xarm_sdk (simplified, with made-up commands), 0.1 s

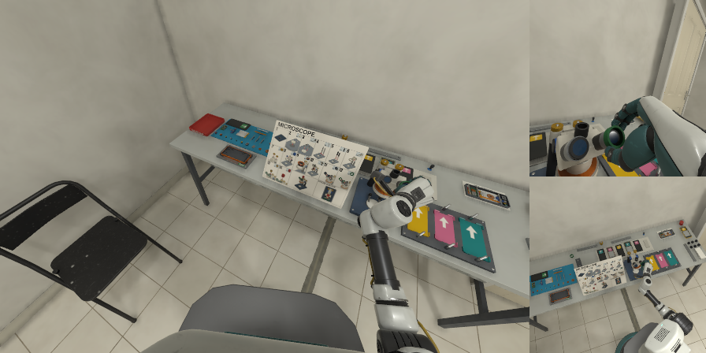R 524 -438 258, 65 -29 -70, 22 -81 54, 31, tips 15 23 124, 23 68 125, 6 69 125, -10 43 57, -22 42 51. Base. Camera 68 4 783, 65 7 -76, 10 -99 0
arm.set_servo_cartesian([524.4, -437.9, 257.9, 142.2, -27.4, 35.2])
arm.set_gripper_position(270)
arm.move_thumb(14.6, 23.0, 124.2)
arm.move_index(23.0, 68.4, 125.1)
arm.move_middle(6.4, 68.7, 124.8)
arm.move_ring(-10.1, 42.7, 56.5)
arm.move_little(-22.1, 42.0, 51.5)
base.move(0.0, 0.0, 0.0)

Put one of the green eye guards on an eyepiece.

arm.set_servo_cartesian([524.3, -438.3, 257.3, 142.2, -27.4, 35.2])
arm.set_gripper_position(140)
arm.move_thumb(15.3, 35.0, 121.5)
arm.move_index(22.2, 62.1, 123.5)
arm.move_middle(6.4, 63.1, 123.1)
arm.move_ring(-10.2, 42.2, 57.1)
arm.move_little(-21.8, 42.1, 51.6)
base.move(0.0, 0.1, 0.0)
